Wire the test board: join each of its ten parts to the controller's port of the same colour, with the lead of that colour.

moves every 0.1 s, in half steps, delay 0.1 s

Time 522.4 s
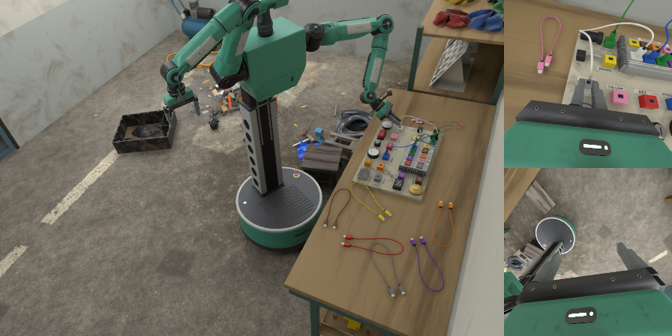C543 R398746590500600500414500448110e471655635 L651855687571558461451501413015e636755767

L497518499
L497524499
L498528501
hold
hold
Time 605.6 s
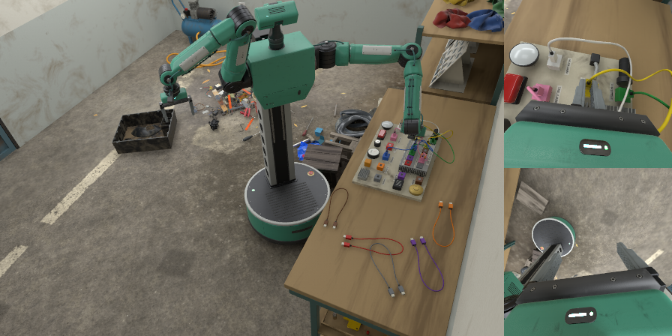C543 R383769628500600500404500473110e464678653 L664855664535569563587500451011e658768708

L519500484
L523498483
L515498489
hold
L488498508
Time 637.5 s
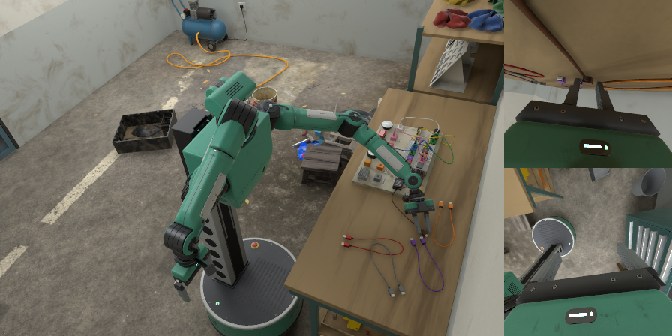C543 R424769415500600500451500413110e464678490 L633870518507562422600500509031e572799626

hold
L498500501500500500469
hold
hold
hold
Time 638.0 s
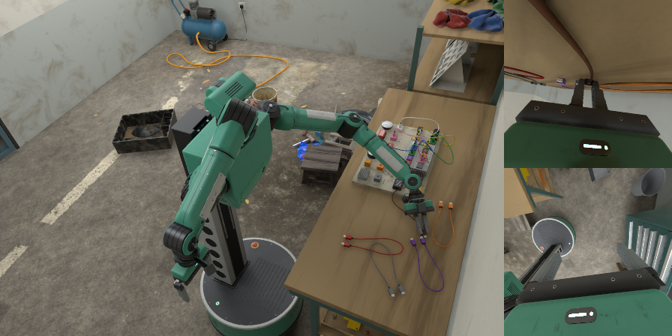C543 R423769415500600500451500413110e464678490 L633871518507562422600500509015e572800625

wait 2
L497478499507502501500e512470492
L497452499516506501500
L499416498525510501500
L495394498534514502500
L496372497540516501500e525380459
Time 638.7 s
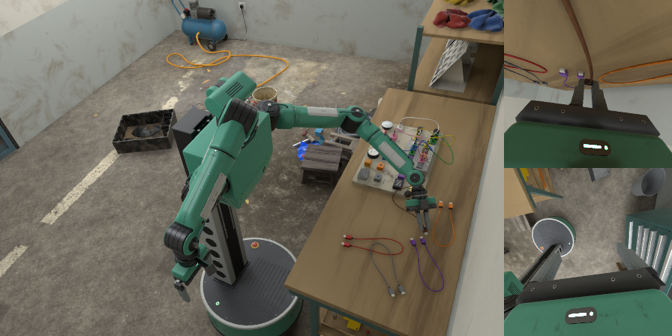C543 R424769415500600500451500413110e464678490 L633862518503569428600500505015e575789624

L496362502544518499500e518376449
L500362513547524497500
L505372533548532495500
L515404573543546493500
L521438610538558491500e495458494
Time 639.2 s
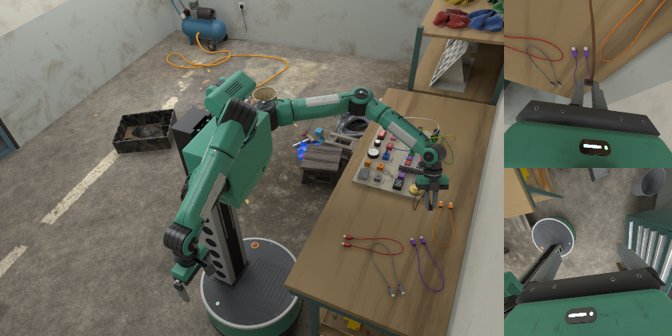C543 R423769414500600500451500413110e464677490 L634828521495592461599499485015e579760614

L527472631531562490500e496476515
L530486641525564488500e497488535
L530496643521566488500e494490547
L530500641519566484500
L531498640517564481500
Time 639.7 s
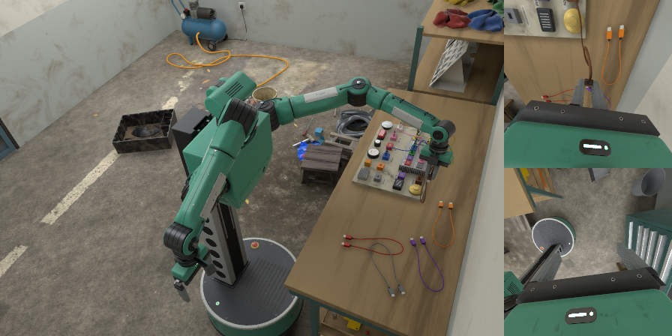C543 R424769415500600500451500413110e464678490 L642820554492599491576500435015e578752622

L530498643515564480500
L532496642512564479500e475496587
L534496641509564478500e470498590
L534496641507564477500e462506596
L534496641504564476500e459516595
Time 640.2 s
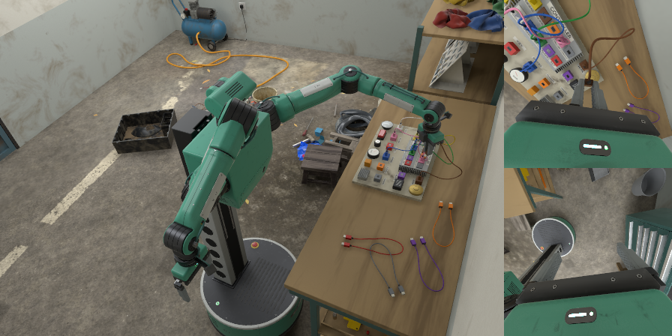C543 R424769415500600500451500413110e464678490 L651820591509600503526500404015e572751645

L534498641500564473500e451522597
L533506635498562472500e447530589
L529540617492558464500e448538582
L523576586486550458500e449552573
L514594549486534458500e459548553
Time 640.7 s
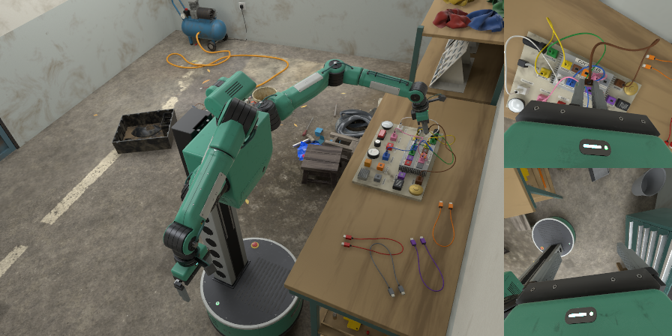C543 R424769415500600500451500413110e464678490 L661823627532594489470499405015e559758671

L503596516486520462500
L498580496486512471500
L497558495488506479500
L497530495492504488500
L496510497
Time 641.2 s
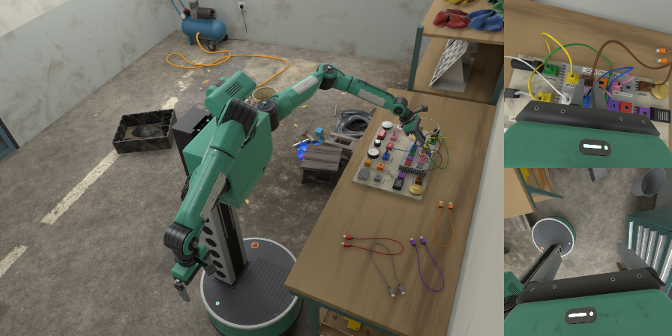C543 R424769415500600500451500413110e464678490 L663846633554579471452501412015e551768680

hold
hold
hold
hold
L496496497
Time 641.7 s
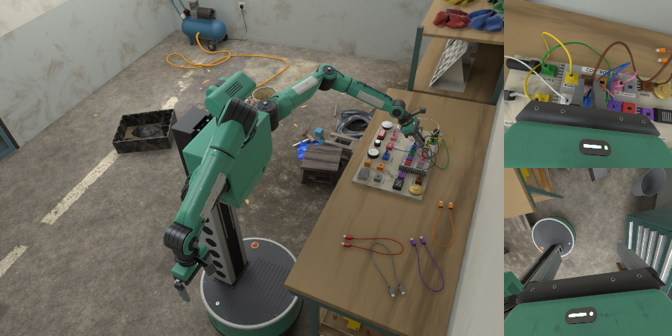C543 R424769415500600500451500413110e464678490 L663847633556577469451500413015e551769680

hold
L496498497
hold
hold
L497496499
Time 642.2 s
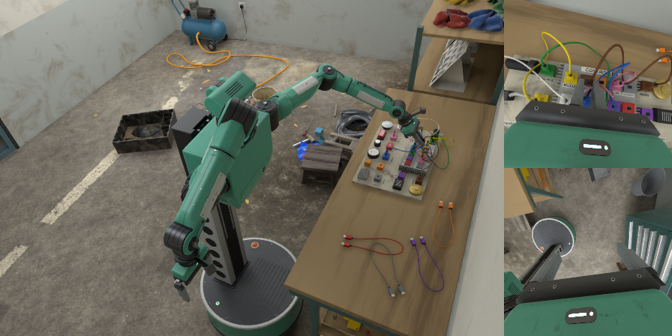C543 R424769415500600500451500413110e464678490 L663847633555577469451500413015e551769680

hold
L504500489
L517506470
L521512465
L511518481
L500514500
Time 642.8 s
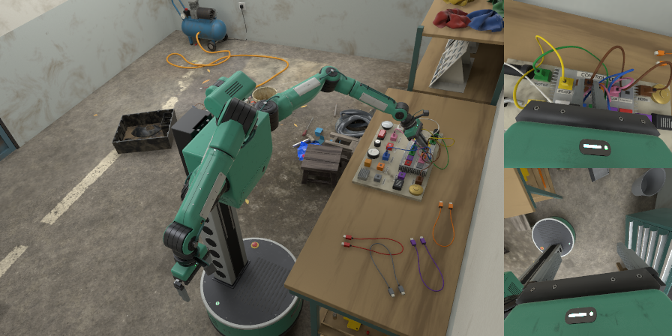C543 R424769415500600500451500413110e464678490 L666849629555577469451500413015e555770676

L495506513
L496500524
L497498530
L497498526
L496498515
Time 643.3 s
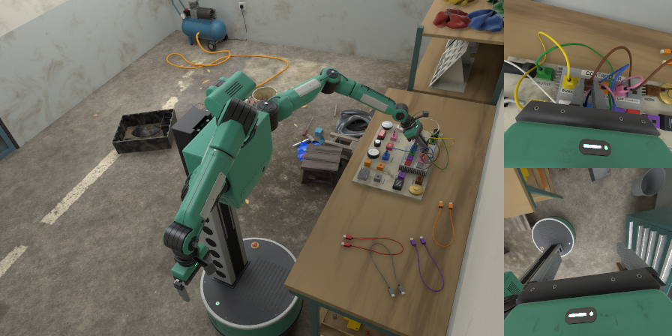C543 R424769415500600500451500413110e464678490 L666852632555577469451500413015e554771676

L496496497
L498494481
L499496479
hold
L496502497
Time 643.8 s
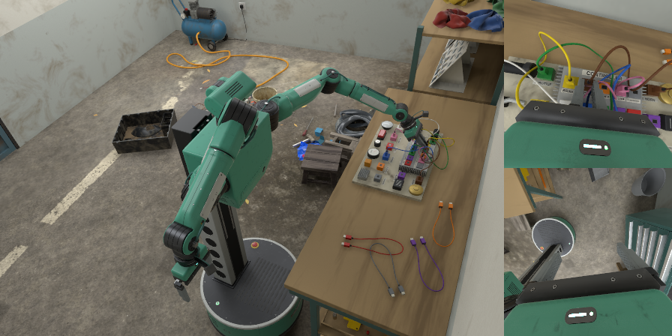C543 R424769415500600500451500413110e464678490 L667852632555577469451500413015e555771676

L496510500
L497510499
hold
L499508498
hold
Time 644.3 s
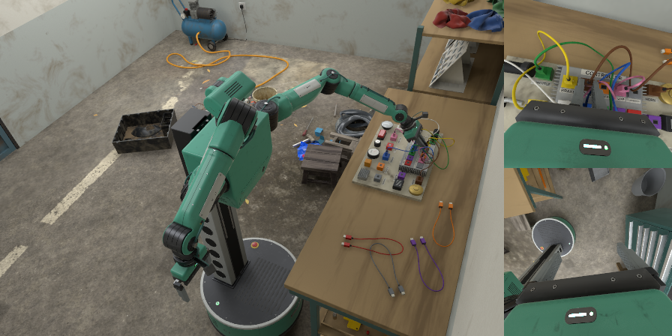C543 R423769415500600500451500413110e464678490 L666853631556577469451500413015e555772675

hold
L497512499
L499516498e510500489
L499520498
L499524498
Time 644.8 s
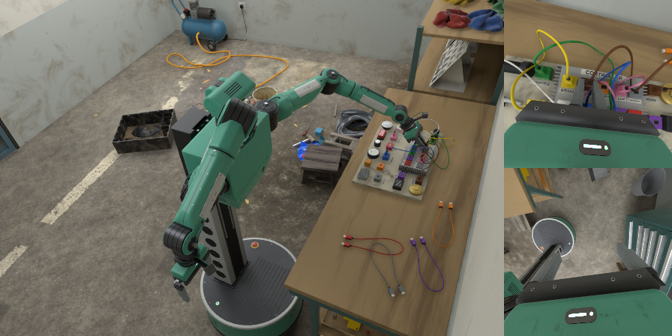C543 R423769415500600500451500413110e464678490 L666853631556576468451500413015e555772675

hold
hold
hold
hold
hold
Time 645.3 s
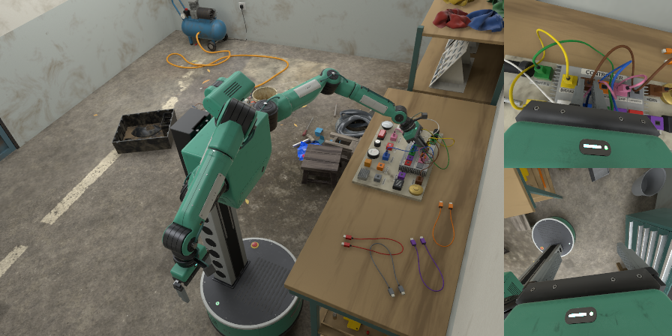C543 R423769414500600500451500413110e464678490 L666854631557576468451500413015e555772675

L499512498
L499510498
L499514498
L499518498
L499518498
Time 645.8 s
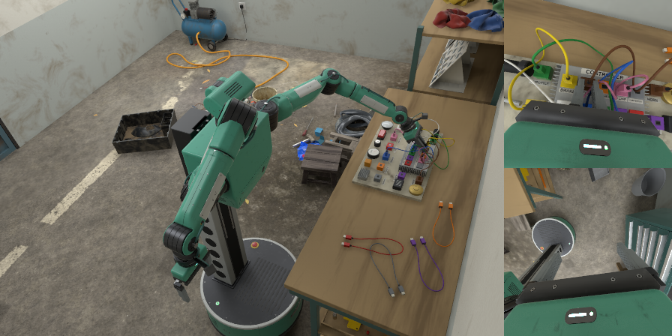C543 R423769415500600500451500413110e464678490 L666854631556577468451500413015e555772675

L499518498
hold
hold
L499508498
L499500498504500503510
L499498498503500501509
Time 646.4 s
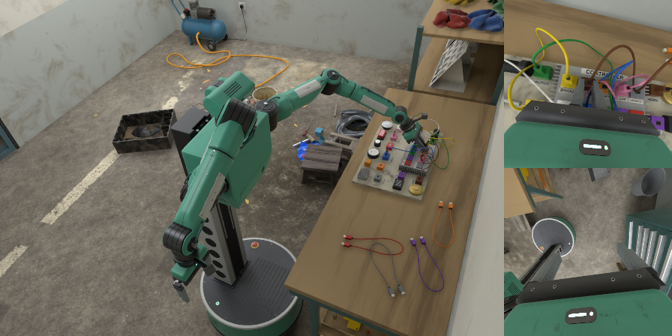C543 R423769415500600500451500413110e464678490 L666855631556576468451500413015e555772675

hold
L495496498500500500500
L495494498
hold
L496494500
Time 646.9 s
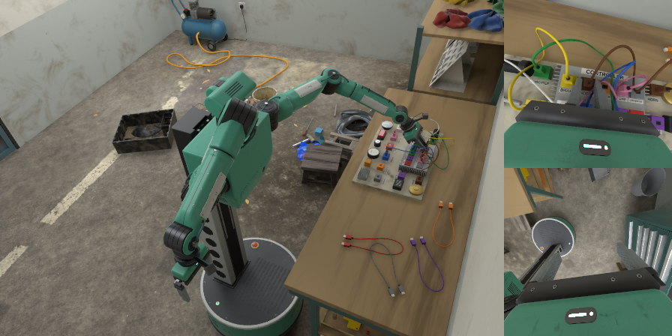C543 R424769415500600500451500413110e464678490 L666854631556577469451500413024e555772675

L487484504
L478466510
L473436513
L472406511503500505500
L479380508513500523500
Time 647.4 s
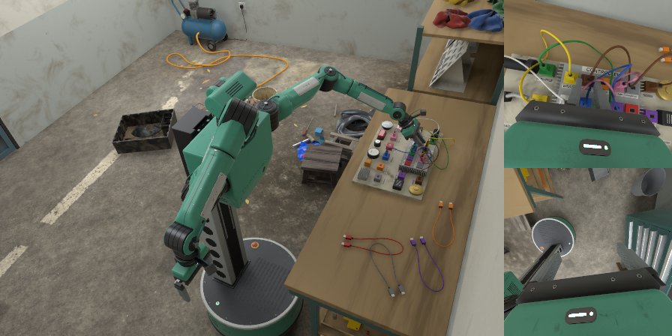C543 R424769415500600500451500413110e464678490 L663848633556577469451500413024e551769680

L488366503522500542500e527456469
L496358500531500556500e565442427
L497364499533500560500e579432396
L496410495522500541500e556452418
L495460498e524480462
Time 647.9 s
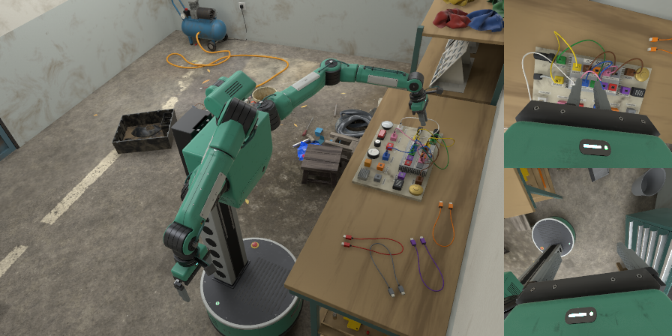C543 R424769415500600500451500413110e464678490 L661815635523596487452500413024e559757670

Le508500489
hold
hold
B501499499
L497498495 B504494489
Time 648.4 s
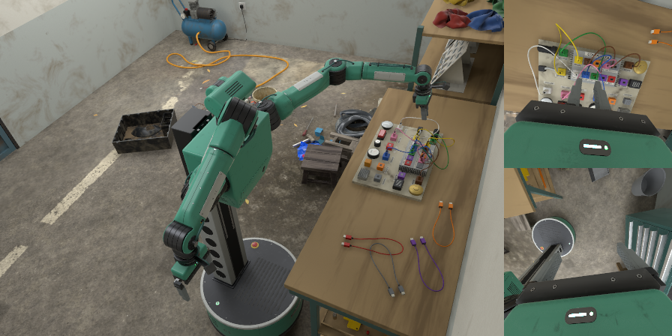C543 R424769415500600500451500413110e464678490 L660810635517598491452500412024e561754666

B510486473
B516476455
B520470444
B521467440
B519470444
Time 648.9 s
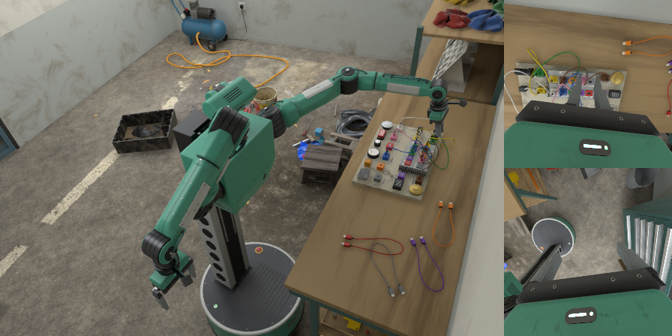C543 R407769406500600500441500419110e455678475 L668810597515598489442500419024e573754640

B515476456
B509486473
hold
hold
hold
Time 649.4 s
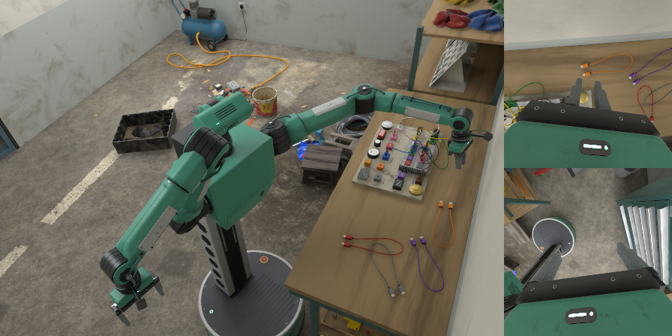C543 R385769398500600500431500428110e443677462 L670809552514598488431501427024e582754609

hold
hold
hold
hold
hold
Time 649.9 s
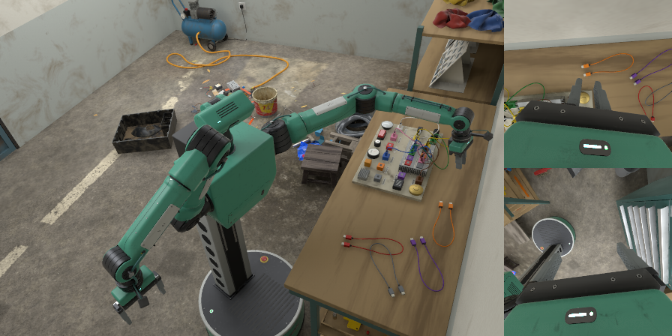C543 R386769398500600500431500428110e444678462 L670810553514598487431500427024e582754608

hold
hold
L491526500514522511500
L484556503528544522503
L483574501536554525500
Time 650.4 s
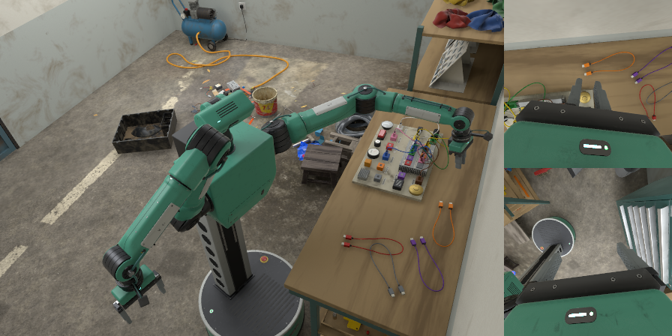C543 R386769399500600500431500428110e444678462 L670812554510599490428501431024e583755606

L484578503537554522500
L482578504539556517500
L480576505540556514500e511530426
L480576505542554509500e509528436
L483576501542554504503e506530448
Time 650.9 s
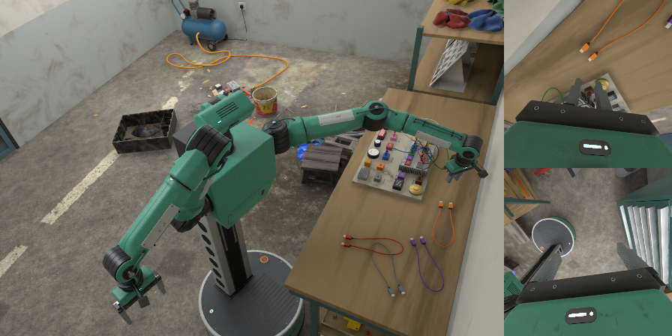C543 R387769399500600500431500428110e444678462 L666833555494597524403500476027e588762585

L485576501540554501500e504526458
L485578501541550498500e501536464
L487576500539542494500e500550467
L490570498536532492500
L496558497531522490500
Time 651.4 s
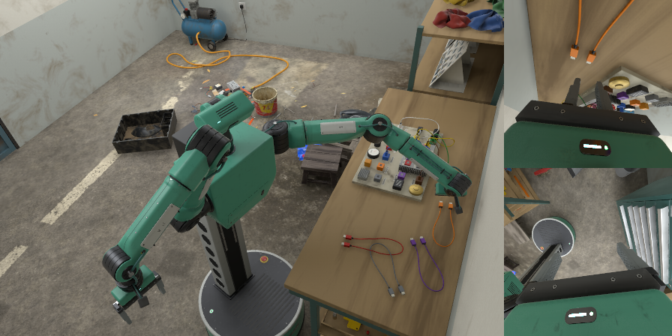C543 R386769399500600500431500428110e444678462 L663854555512581558402499522030e588770576

L497544499523516491500e496548464
L497522499513508496500
L496506502504502498500
L497496499
hold
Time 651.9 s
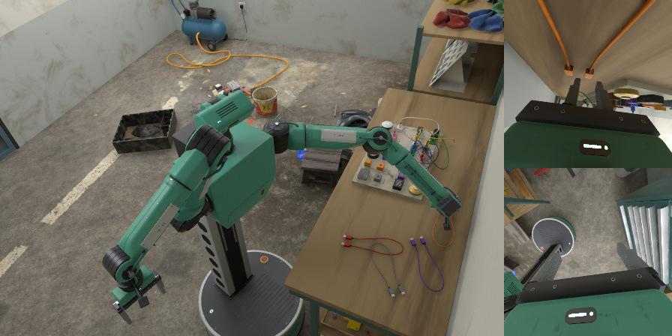C543 R386769399500600500431500428110e444677462 L663865555524569569406500534030e587779569

hold
hold
L498512501
L498526501500502500500
L496528500
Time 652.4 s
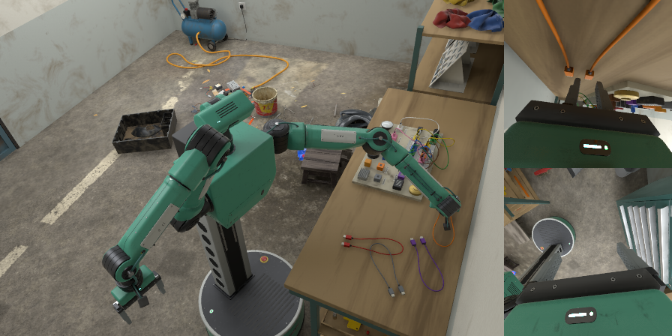C543 R386769399500600500431500428110e444677462 L663867555524569568406500534030e587779569

L497518499
hold
L496500502
L496500502500500500470
hold
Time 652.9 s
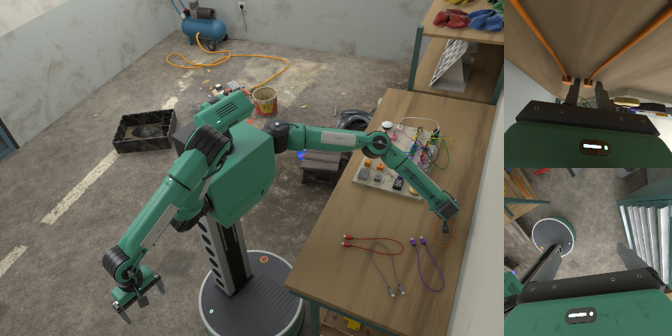C543 R386769399500600500431500428110e444677462 L663870555525569568406500535029e587783567

hold
hold
hold
hold
L498480501
L498456501
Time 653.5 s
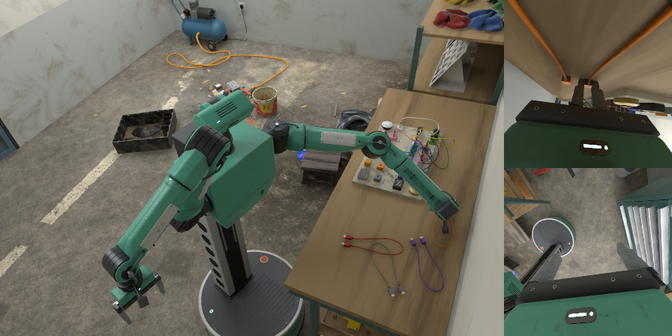C543 R386769399500600500431500428110e444677462 L662870555525569568406499535015e587783567

L498424501494494501500
L494404501484486503500
L491390500470472508500e505440542
L490384498458460509500e502444546
L488384494451454508500e497448550
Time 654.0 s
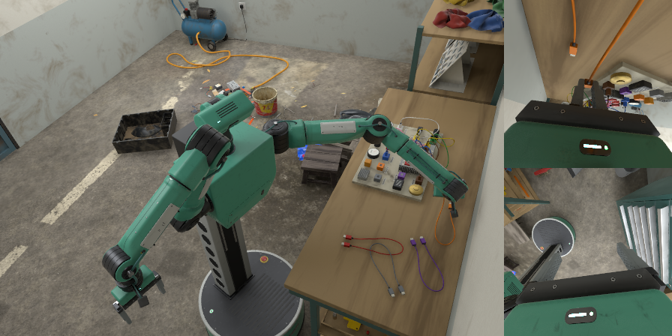C543 R386769399500600500431500428110e444677462 L662848555513579559402501521015e588771577

L487386495449454504500
L487386495449456500500
L485388496449456495500
L486388493449454491500
L485386492451454486500e473474584
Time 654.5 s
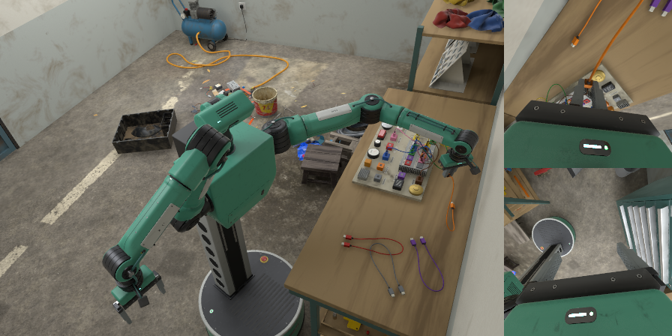C543 R386769399500600500431500428110e444677462 L659819553497598518402501479015e586759596

L487386491451454481500e468480586
L486388489454454478500e466490583
L486388489455456475500e466498576
L488386488458456471500
L489388490460454468500
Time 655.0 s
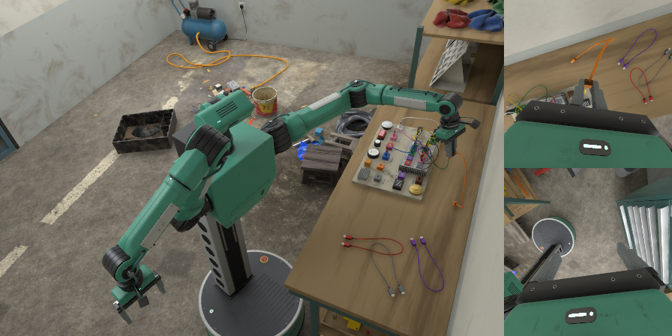C543 R386769399500600500431500428110e444678462 L657789550518596477420501440015e577755620

L489388487463454464500
L489388487466456461500
L490392489470458461500
L492432493483474475500
L496472495493490490500
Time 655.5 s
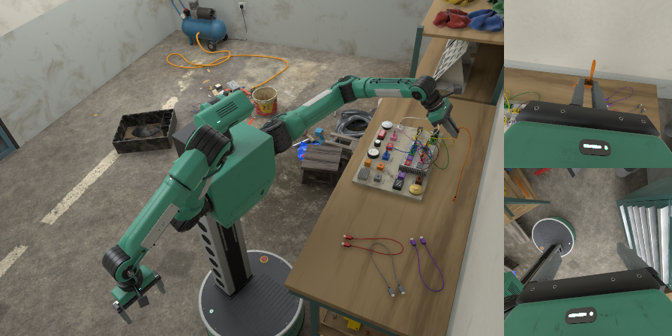C543 R386769399500600500431500428110e444678462 L655761547559574466450500414015e570757633

hold
hold
hold
hold
hold
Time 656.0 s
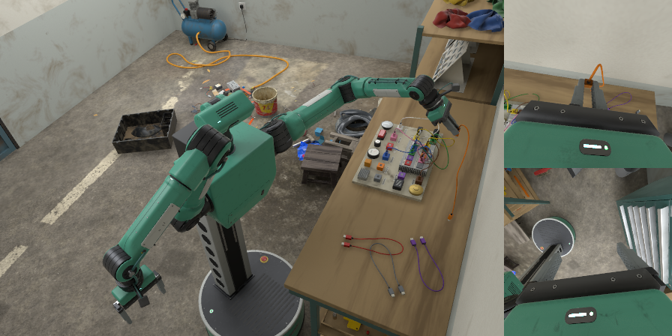C543 R387769399500600500431500428110e444678462 L655760547560572466451500413015e569758633

L496498502
hold
L496498502
hold
hold
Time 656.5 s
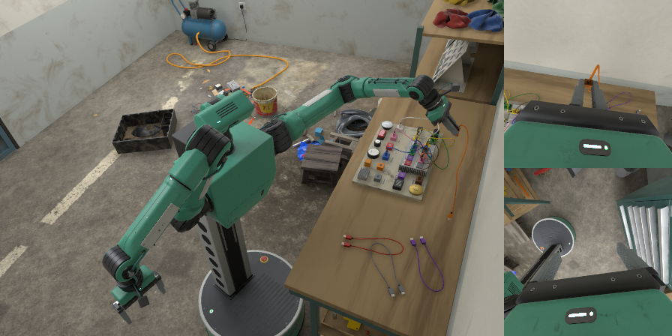C543 R386769399500600500431500428110e444678462 L655760547560572466451500413015e569758634

hold
hold
hold
L490498498
L481500498
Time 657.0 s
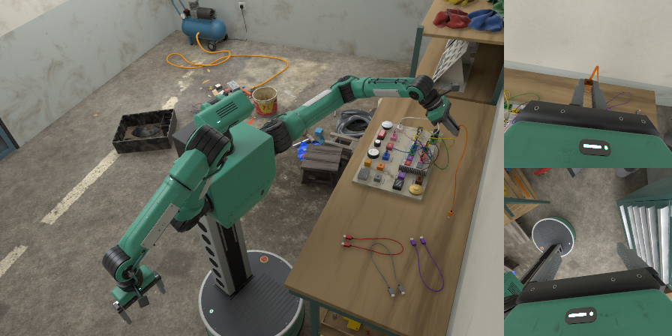C543 R386769399500600500431500428110e444678462 L655760547560572466451500413015e569758634

L466502498
L450504497
L430506493
L412508493
L396506492
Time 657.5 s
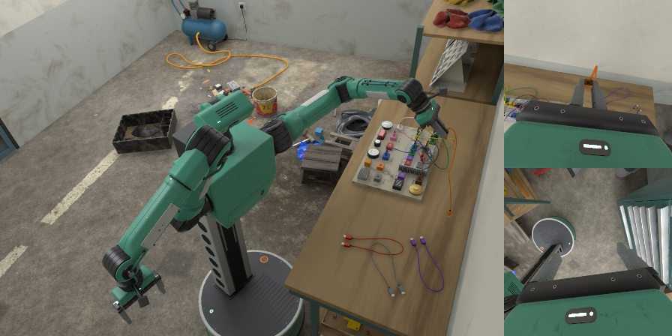C543 R386769399500600500431500428110e444678462 L643762546561572466451500413015e566760637

L385506491499500498500
L377504488
L377502488500500500500
L388500489
L407502491500500500500
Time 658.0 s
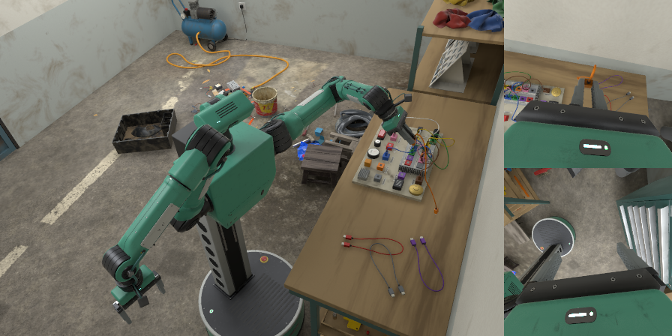C543 R386769399500600500431500428110e444678462 L613764544562571466452500413015e560764644

L430520498
L450542506
L472570516
Re504500498 L490590525e455536539
L500598542e437546548
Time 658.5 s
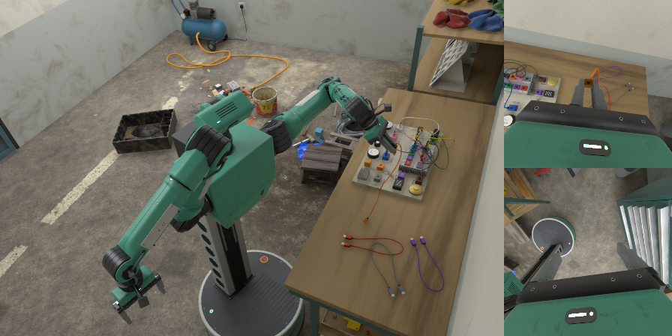C543 R386769399500600500431500428110e444678462 L599775546562571466452501412015e555767650

L503592558e418548557
L504578582e398548560
L505556599e387546556
L507542612e379546549
L509534616e381542539
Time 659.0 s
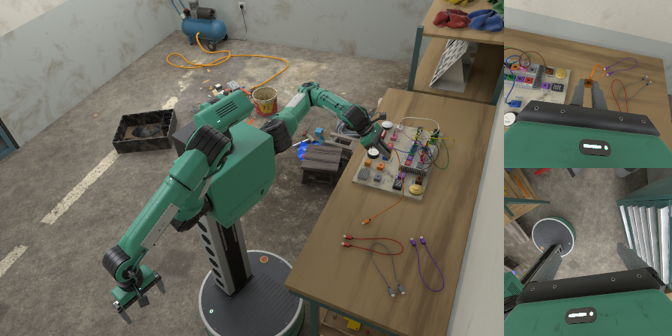C543 R386769399500600500431500428110e444678462 L601796566561571466451500413015e531780664

L510530613e391534528
L510532613e399528520
L510532615e408526511
L510532615e417520507
L509540611e428520501
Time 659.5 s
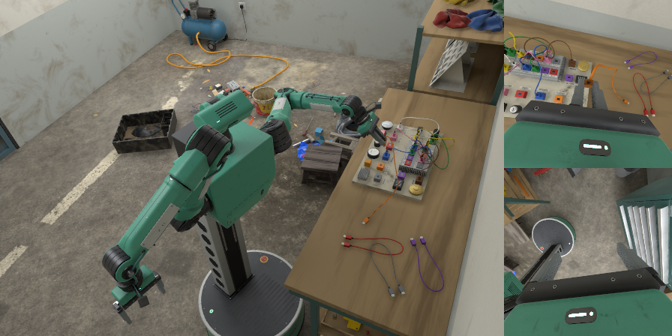C543 R386769399500600500431500428110e444678462 L605805596561571466451500413015e503789671

L508552605
L506570586
L504590564e462526494
L501606535e475522494
L500610513e493474508
